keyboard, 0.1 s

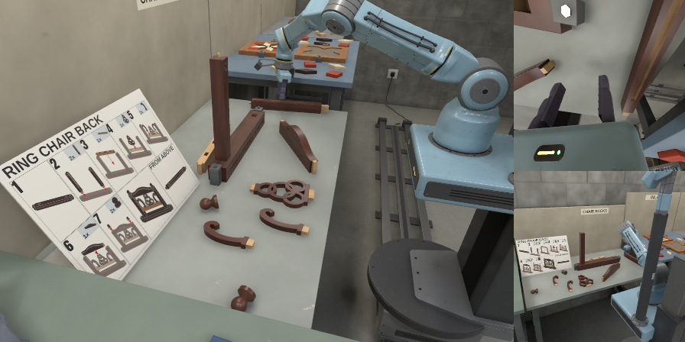R 92 464 1320, -10 99 -5, -10 4 99, 54. Base. Camera 573, 1 53 85, 100 -1 0

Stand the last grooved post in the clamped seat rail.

> d13 f4 w19 i2 e4 l4
